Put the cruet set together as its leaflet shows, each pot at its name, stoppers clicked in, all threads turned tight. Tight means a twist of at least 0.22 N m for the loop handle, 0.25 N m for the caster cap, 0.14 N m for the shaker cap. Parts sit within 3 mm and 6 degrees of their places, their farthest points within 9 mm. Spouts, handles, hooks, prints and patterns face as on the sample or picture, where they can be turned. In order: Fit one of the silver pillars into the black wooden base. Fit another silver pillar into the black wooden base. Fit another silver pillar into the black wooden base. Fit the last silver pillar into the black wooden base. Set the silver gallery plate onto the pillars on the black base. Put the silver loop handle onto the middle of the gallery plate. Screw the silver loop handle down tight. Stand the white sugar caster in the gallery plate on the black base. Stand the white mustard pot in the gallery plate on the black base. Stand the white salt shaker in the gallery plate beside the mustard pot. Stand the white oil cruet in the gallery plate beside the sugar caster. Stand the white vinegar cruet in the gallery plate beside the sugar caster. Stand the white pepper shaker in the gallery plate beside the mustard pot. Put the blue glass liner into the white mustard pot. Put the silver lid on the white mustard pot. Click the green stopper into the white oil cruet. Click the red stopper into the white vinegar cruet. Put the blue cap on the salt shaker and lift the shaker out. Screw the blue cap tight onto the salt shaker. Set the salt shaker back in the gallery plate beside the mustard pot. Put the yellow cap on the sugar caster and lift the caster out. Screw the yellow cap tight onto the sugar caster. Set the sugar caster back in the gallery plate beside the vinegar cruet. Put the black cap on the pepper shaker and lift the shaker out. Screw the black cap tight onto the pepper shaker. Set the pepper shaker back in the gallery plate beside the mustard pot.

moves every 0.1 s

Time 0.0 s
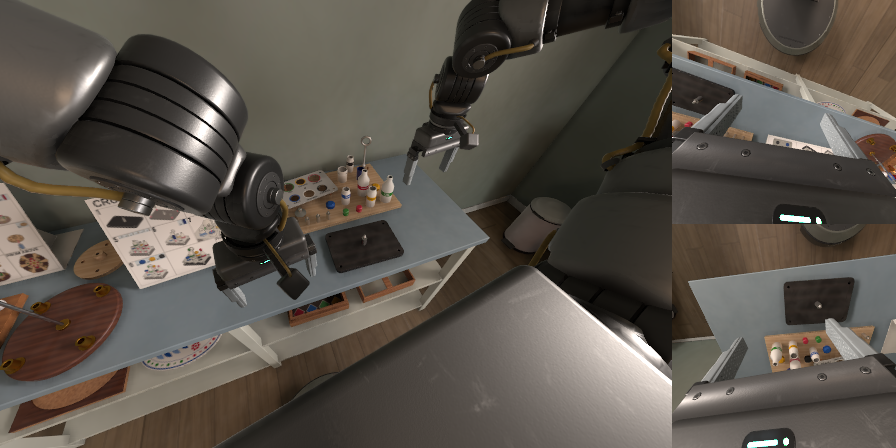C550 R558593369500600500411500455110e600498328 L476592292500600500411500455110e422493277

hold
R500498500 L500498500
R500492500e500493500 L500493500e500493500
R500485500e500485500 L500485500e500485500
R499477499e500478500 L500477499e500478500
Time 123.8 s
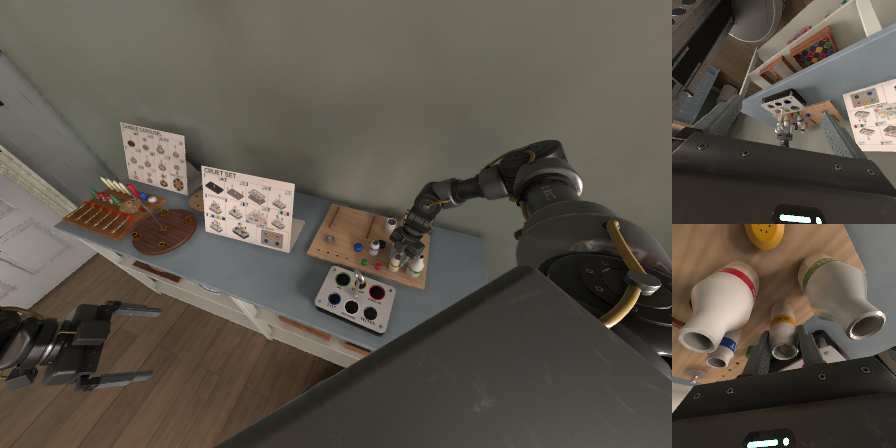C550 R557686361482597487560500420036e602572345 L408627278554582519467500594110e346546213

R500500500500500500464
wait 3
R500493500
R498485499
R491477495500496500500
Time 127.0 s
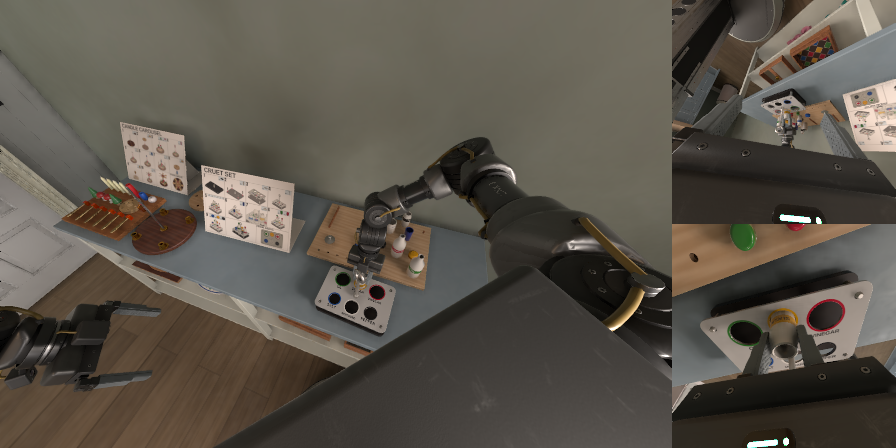C550 R523685341491597479592500461036e574576354 L408627278554582519467500594110e346546212

R500506500
R500504500
hold
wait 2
R500502500500500500515
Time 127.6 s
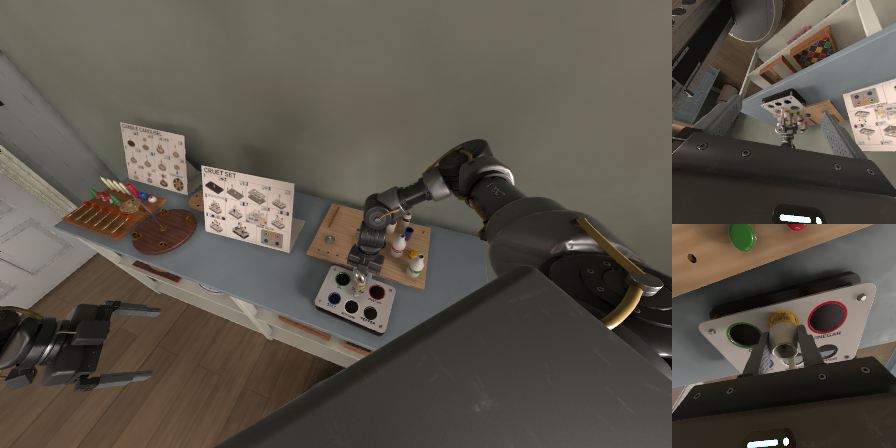C550 R523686341491598480592500461036e574577354 L408627278554582519467500594110e346546213

hold
hold
hold
hold
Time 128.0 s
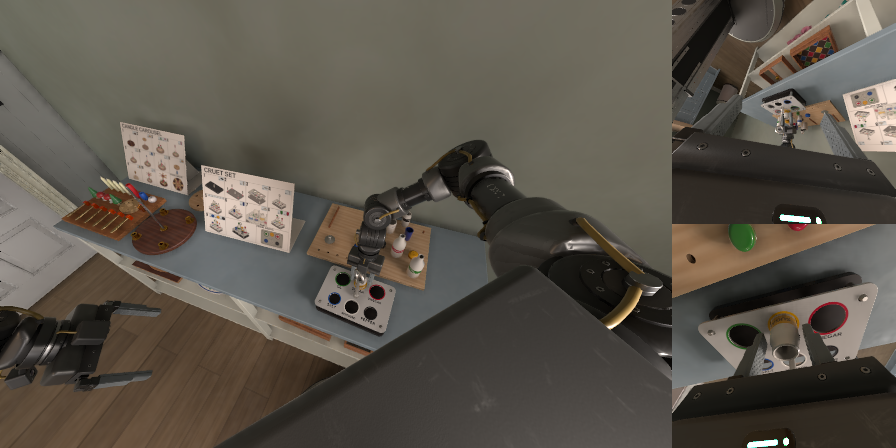C550 R523687341491597480592500461051e574577353 L408627278554582519467500594110e346546212

R500499499
R500496499
R500491500e501491502
R500484500
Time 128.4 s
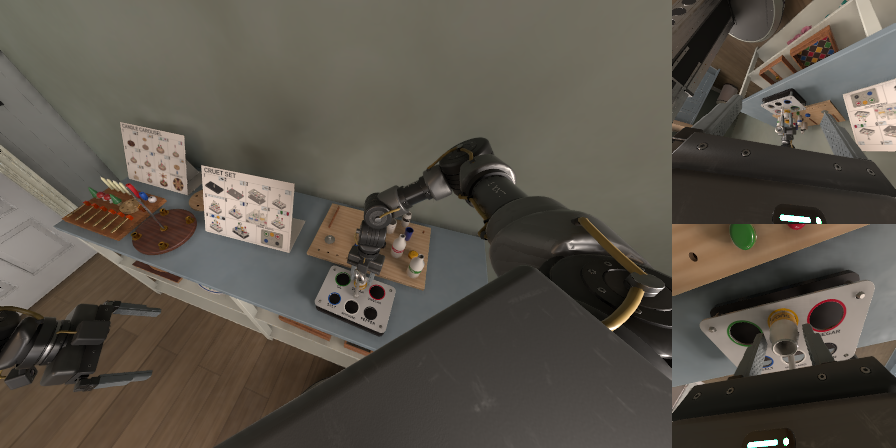C550 R522685341491598480592500460051e574576354 L408627278554582519467500594110e346546212

R500479501
R502475501
R503472504
R507475511501500499500
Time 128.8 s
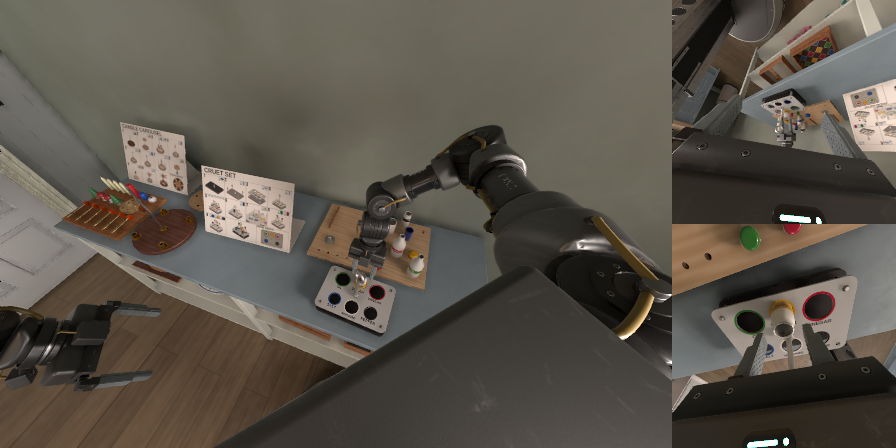C550 R523675342491598480592500460051e577570355 L408627278554582519467500594110e346546213

R512483522504501498500
R518492534506502497500
R524500544507503497500
R527504551508504496503e507493499
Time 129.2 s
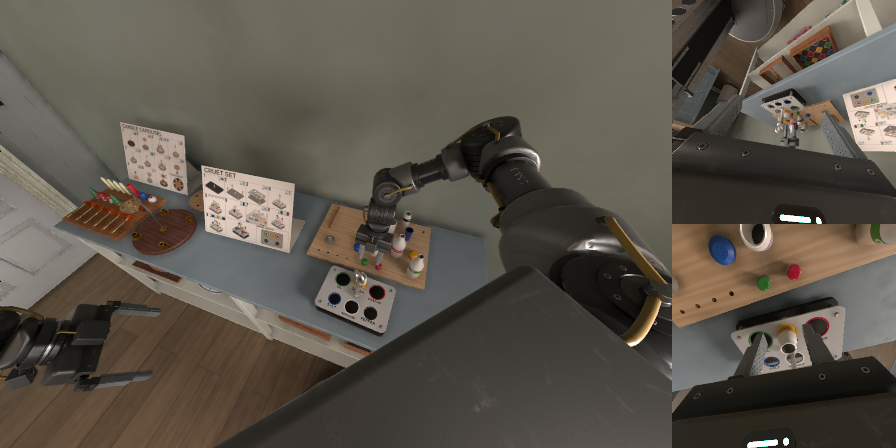C550 R530672354494599487591500458051e581565355 L408627278554582519467500594110e346546213

R529505552509504496500e504493500
R529505552509504495500
R528504551509503495500
R528504552509503495500
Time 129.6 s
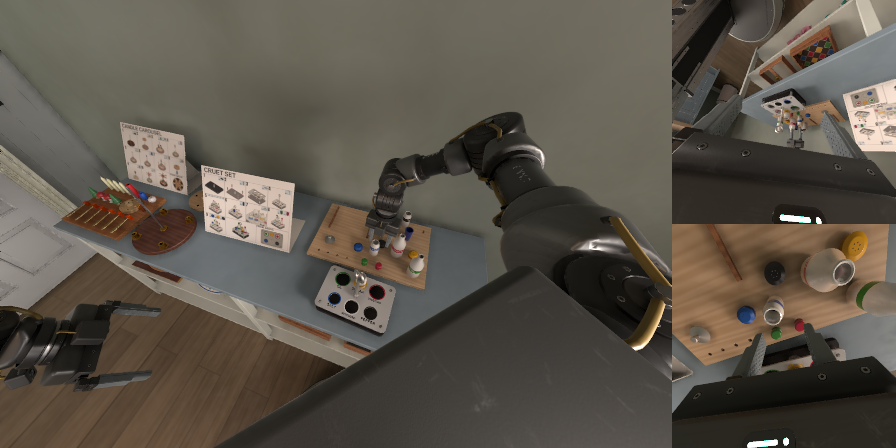C550 R542673377500600500588500453054e582563355 L408627278554582519467500594110e346546212

R529504552509503495500e503509497
R529505551509504495500e498512499
R529505550509504495503e494509500
R526504547509503496500e490506502
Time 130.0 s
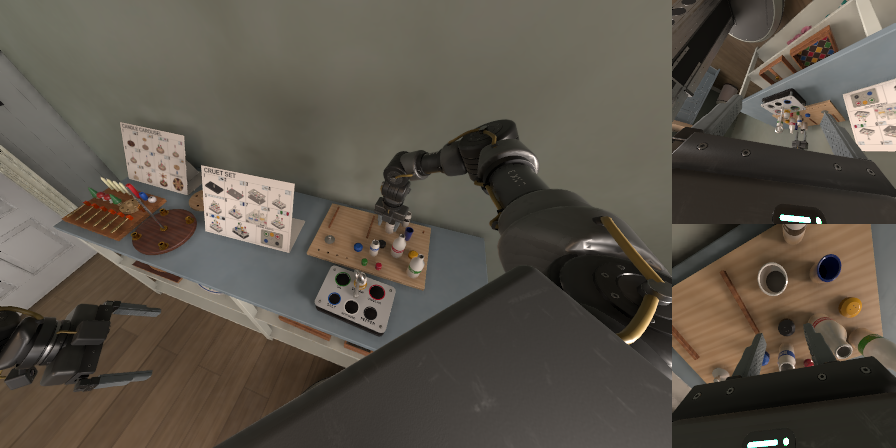C550 R554675397507599511586500449057e581566354 L408627278554582519467500594110e345546212

R522503541508503496500
R517505532506502497500
R513509523504502497500
R508511515503501498500
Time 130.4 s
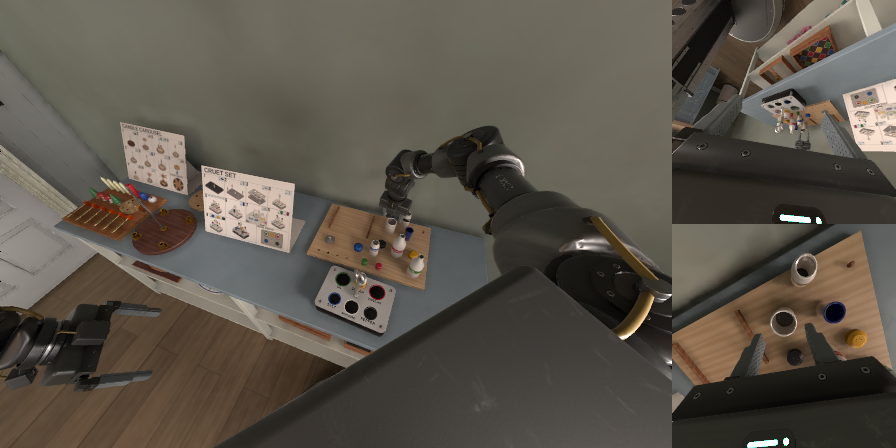C550 R560677408511598517584500446057e576570355 L408627278554582519467500594110e346546213

R504513508
R501511503
hold
R500501500
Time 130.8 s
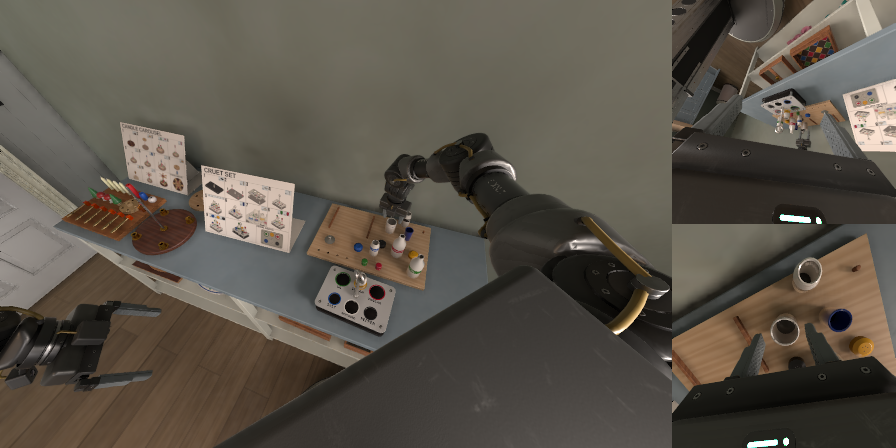C550 R561682410512597519584500446057e574574355 L408627278554582519467500594110e346546213

hold
hold
R500500500
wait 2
R500505500
R501510500
R500516500
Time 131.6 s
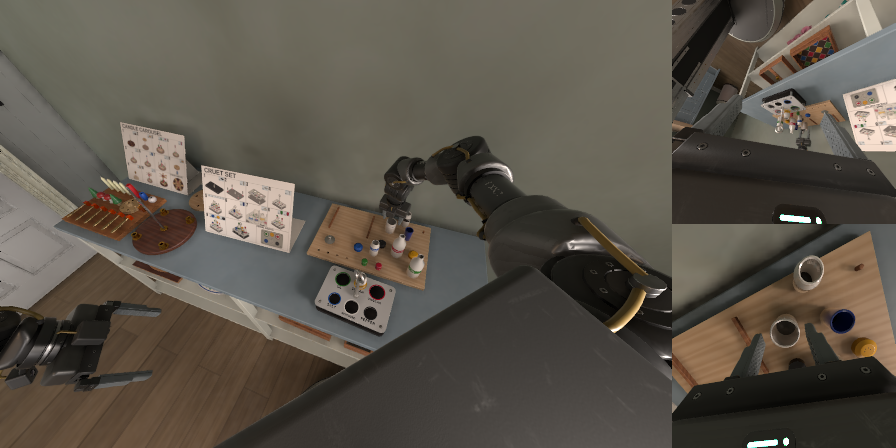C550 R561684410512597519584500446057e573575354 L408627278554582519467500594110e346546213

R500517500
R500515500
R501510500
R500505500
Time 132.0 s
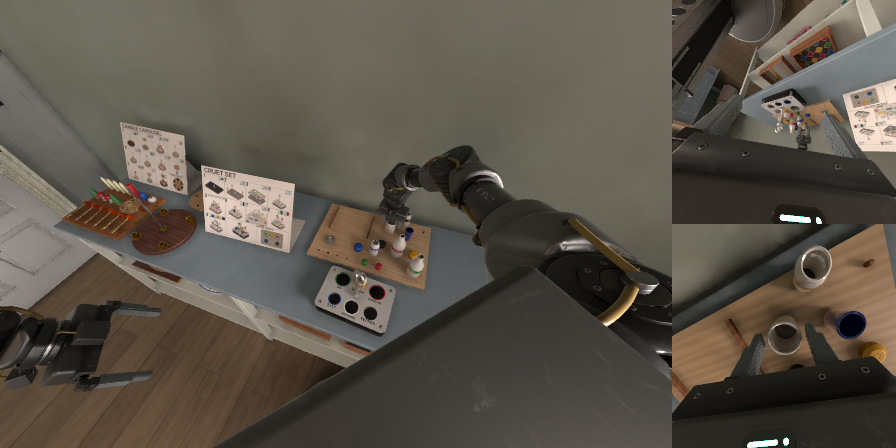C550 R561689410512597519584500446057e570580353 L408627278554582519467500594110e346546212

hold
hold
R500500500500501500460
R500500500500501500460
R500500499500500500460
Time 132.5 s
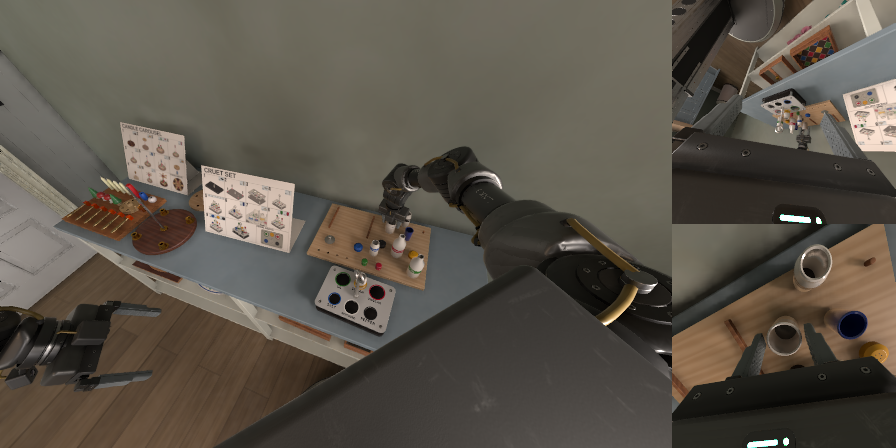C550 R561690410512598519584500445047e569581353 L408627278554582519467500594110e346546212

R500500499500500500460
R500500500500500500490
R500500500500500500490
R500500500500500500490
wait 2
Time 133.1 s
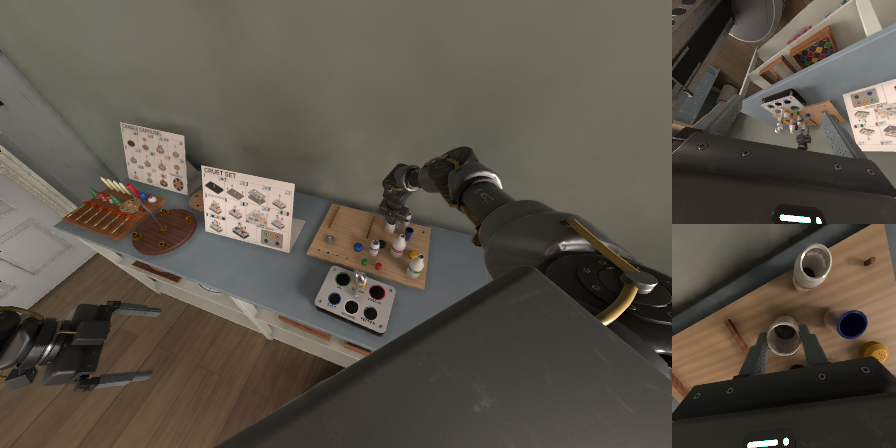C550 R561690410512597519584500445042e569581353 L408627278554582519467500594110e346546213

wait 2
R500493500
R499485499
R496471496
R489462491
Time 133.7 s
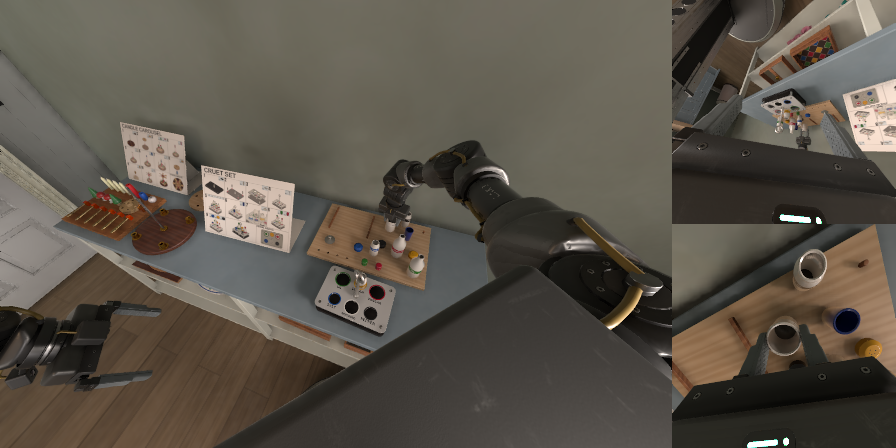C550 R560684409512597519584500446042e573576354 L408627278554582519467500594110e346546212

R480459481
R470465473e510470503
R462474466500501500500e501477503
R459483462500502500500
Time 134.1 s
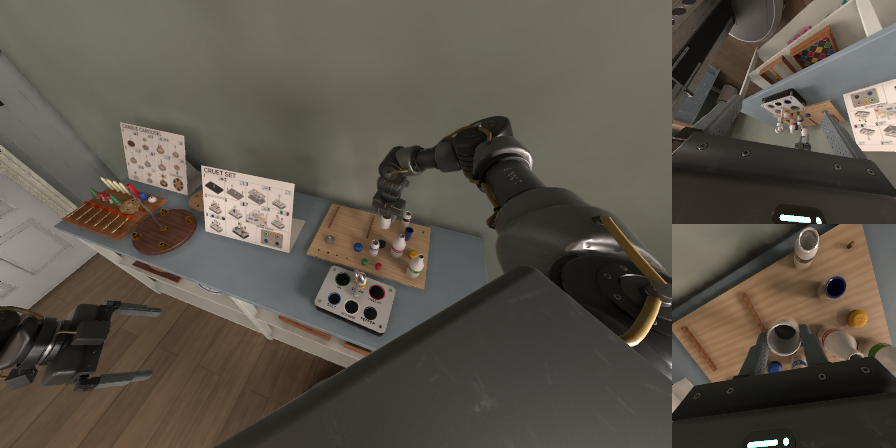C550 R550670400512597519584501445042e577564356 L408627278554582519467500594110e345546213

R458489459500504500500
R459492458499506500500
R460494457499508500500
R461496456499510500500
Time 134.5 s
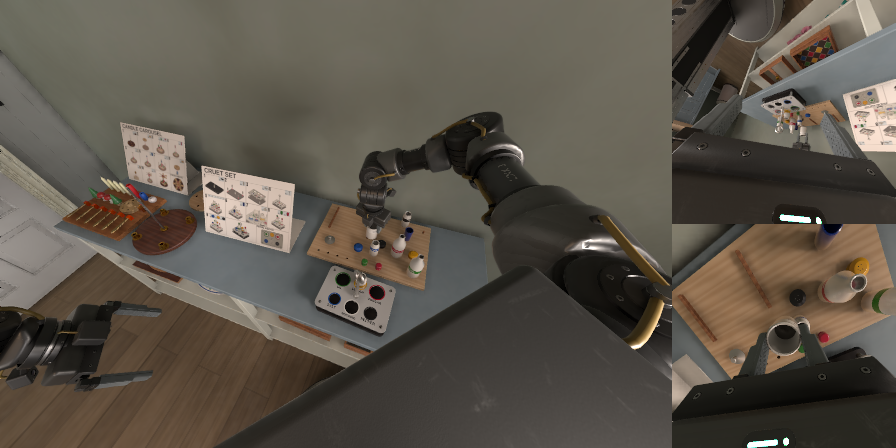C550 R534667384513597518579501439042e571564357 L408627278554582519467500594110e346546213

R461498456500511500500e466503504
R461498456500511500500
R461499456500511500500e455502501
R462498456499511500500e453500499
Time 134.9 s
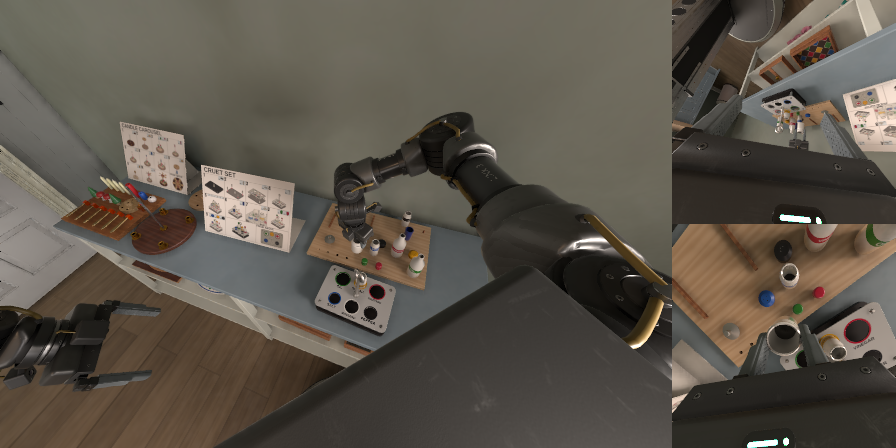C550 R518666366516597516569501428042e557564358 L408627278554582519467500594110e346546212

R462500454499512500500e448497497
R463500454499512500500e449496495
R466500452500512500500e448495492
R471501452500512500500e453497490
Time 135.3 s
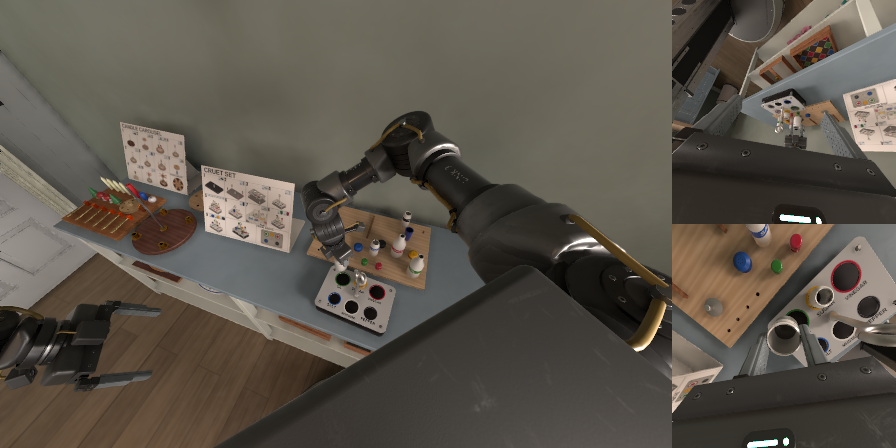C550 R504666348518597513557500418042e537563356 L408627278554582519467500594110e346546212

R481504453500510500500e464504490
R492506457499508500500e475510491
R506508464499506500500e490512495
R518510470
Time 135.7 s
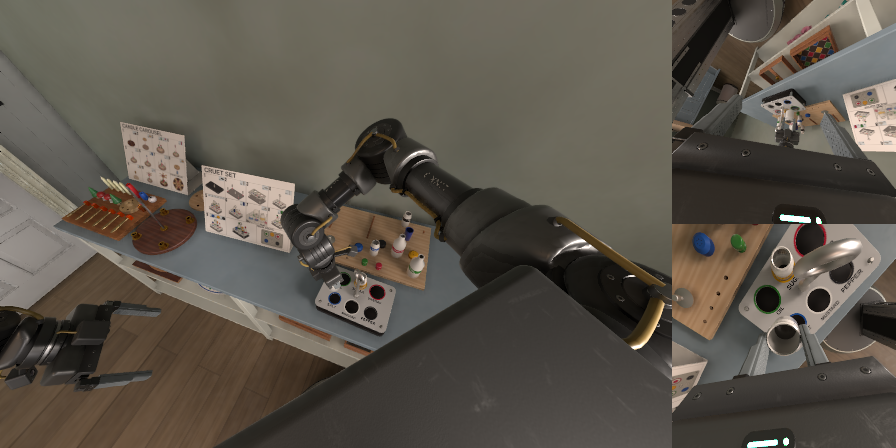C550 R499668333520597511548500412042e526566353 L408627278554582519467500594110e346546213

R528511475500502500500
R533513477
R530514482
R523516487
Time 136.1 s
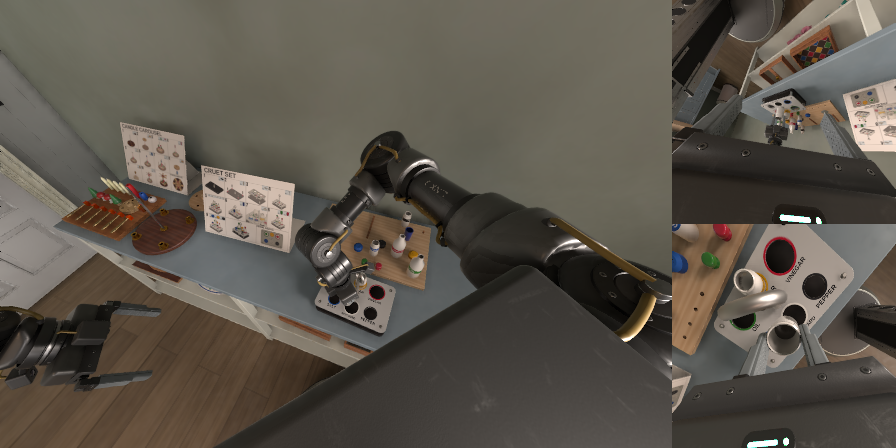C550 R511673322520597510545500411042e530573353 L408627278554582519467500594110e346546213

R513516493
R506515496
R502509499
hold
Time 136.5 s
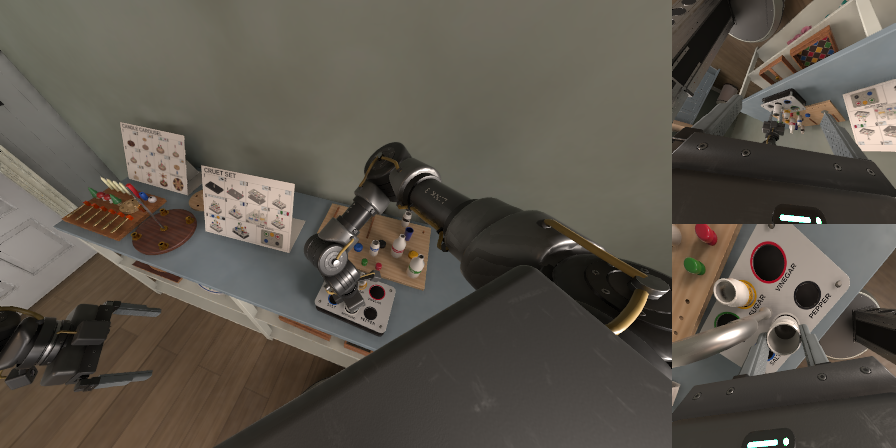C550 R514678320520597510545500411042e532578352 L408627278554582519467500594110e346546212

hold
hold
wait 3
R499505500
R499511500
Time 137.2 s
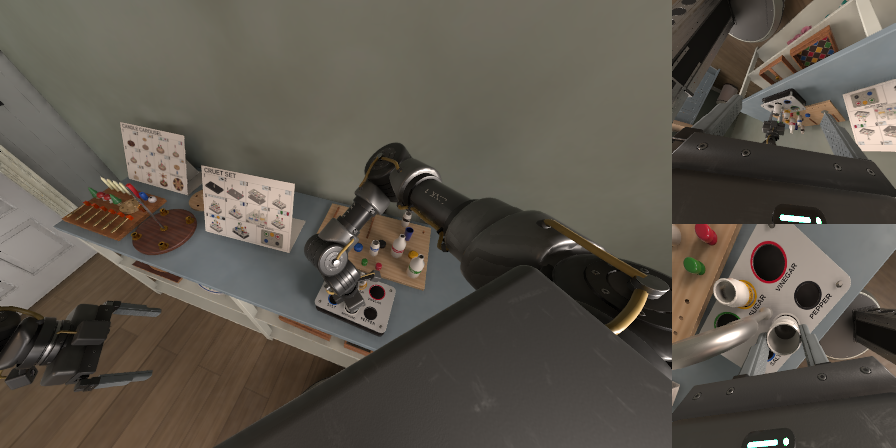C550 R514679320520597510545500411042e532578352 L408627278554582519467500594110e346546213

R500518499
R500522499
R500519500500500501500
R500514500e500508497
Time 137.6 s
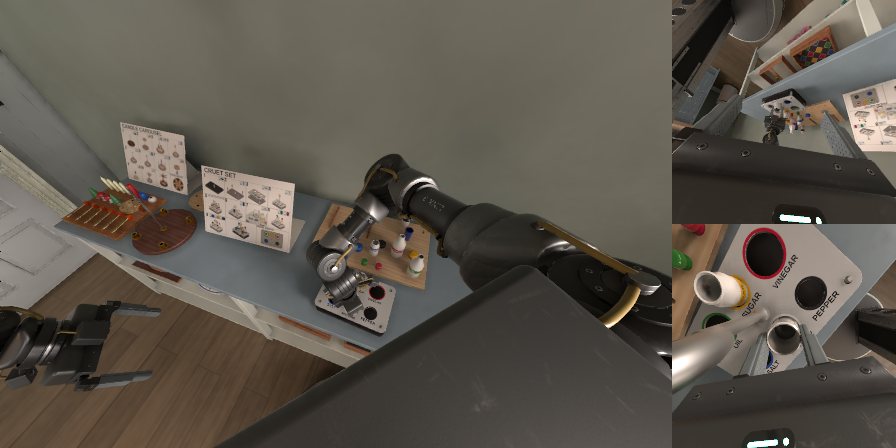C550 R514687320520597510545500411042e533584350 L408627278554582519467500594110e346546212

R500510500
R500507499
R500504499
R500501500
